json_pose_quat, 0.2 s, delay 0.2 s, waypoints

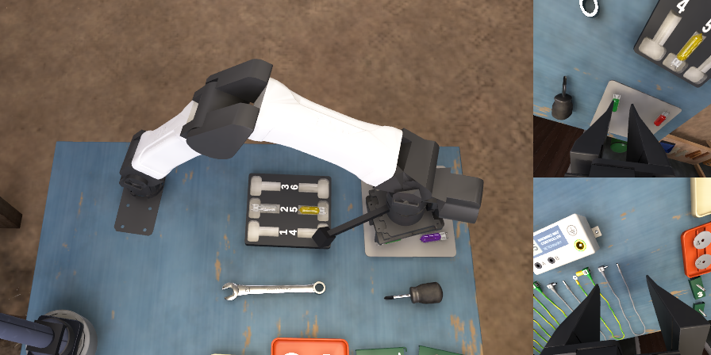R 397 -296 115, -2 0 -100, 1 100 0, 75. L 472 254 53, 15 6 -99, -37 93 0, 27. Camera 346 -56 989, -7 37 -93, 99 16 -1
{"right": {"position": [0.397, -0.296, 0.115], "rotation": [0.011, -0.006, -1.000, -0.001], "gripper": 0.075}, "left": {"position": [0.472, 0.254, 0.053], "rotation": [0.078, -0.189, 0.979, 0.016], "gripper": 0.027}}

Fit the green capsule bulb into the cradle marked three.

{"left": {"position": [0.481, 0.252, 0.039], "rotation": [0.075, -0.197, 0.977, 0.017]}}
